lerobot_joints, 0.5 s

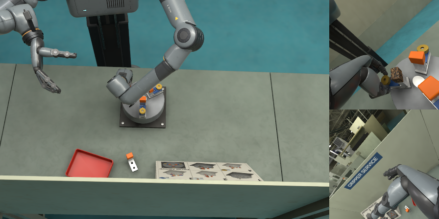R joints 30 65 11 127 -113 71 -62, 518 -136 628, 47 85 -22, 81 -52 -28, 96, tips 17 -13 122, 29 106 123, 6 107 125, -18 107 121. L joints 81 36 -108 90 -63 77 43, 341 60 148, 0 0 -100, 97 -25 0, 14, tips 15 -25 123, 25 -67 124, 6 -43 65, -13 -41 58. Torso joints 878. Camera 1108 42 1641, -38 10 -92, 15 99 5
{"right_j1.pos": 30.1, "right_j2.pos": 64.5, "right_j3.pos": 11.1, "right_j4.pos": 127.3, "right_j5.pos": -112.6, "right_j6.pos": 70.8, "right_j7.pos": -61.6, "right_grip.pos": 100, "right_thumb_x.pos": 16.8, "right_thumb_y.pos": -12.6, "right_thumb_z.pos": 122.0, "right_index_x.pos": 29.1, "right_index_y.pos": 106.0, "right_index_z.pos": 123.5, "right_middle_x.pos": 5.6, "right_middle_y.pos": 106.9, "right_middle_z.pos": 124.6, "right_ring_x.pos": -18.0, "right_ring_y.pos": 106.8, "right_ring_z.pos": 121.1, "left_j1.pos": 80.5, "left_j2.pos": 36.0, "left_j3.pos": -108.0, "left_j4.pos": 90.1, "left_j5.pos": -62.7, "left_j6.pos": 77.3, "left_j7.pos": 43.3, "left_grip.pos": 14, "left_thumb_x.pos": 14.5, "left_thumb_y.pos": -24.9, "left_thumb_z.pos": 123.1, "left_index_x.pos": 25.3, "left_index_y.pos": -66.8, "left_index_z.pos": 124.3, "left_middle_x.pos": 5.6, "left_middle_y.pos": -43.3, "left_middle_z.pos": 64.8, "left_ring_x.pos": -13.4, "left_ring_y.pos": -41.0, "left_ring_z.pos": 58.0, "t1.pos": 878.1}

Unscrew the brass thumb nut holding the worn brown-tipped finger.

{"right_j1.pos": 29.6, "right_j2.pos": 64.4, "right_j3.pos": 11.2, "right_j4.pos": 127.5, "right_j5.pos": -112.7, "right_j6.pos": 70.5, "right_j7.pos": -61.7, "right_grip.pos": 100, "right_thumb_x.pos": 16.8, "right_thumb_y.pos": -12.6, "right_thumb_z.pos": 122.0, "right_index_x.pos": 29.1, "right_index_y.pos": 105.9, "right_index_z.pos": 123.5, "right_middle_x.pos": 5.6, "right_middle_y.pos": 106.9, "right_middle_z.pos": 124.6, "right_ring_x.pos": -18.0, "right_ring_y.pos": 106.8, "right_ring_z.pos": 121.1, "left_j1.pos": 90.5, "left_j2.pos": 23.0, "left_j3.pos": -113.0, "left_j4.pos": 95.4, "left_j5.pos": -82.0, "left_j6.pos": 86.0, "left_j7.pos": 13.0, "left_grip.pos": 18, "left_thumb_x.pos": 15.2, "left_thumb_y.pos": -23.4, "left_thumb_z.pos": 123.1, "left_index_x.pos": 25.4, "left_index_y.pos": -68.9, "left_index_z.pos": 124.3, "left_middle_x.pos": 5.6, "left_middle_y.pos": -43.3, "left_middle_z.pos": 68.7, "left_ring_x.pos": -13.4, "left_ring_y.pos": -41.0, "left_ring_z.pos": 60.0, "t1.pos": 880.2}
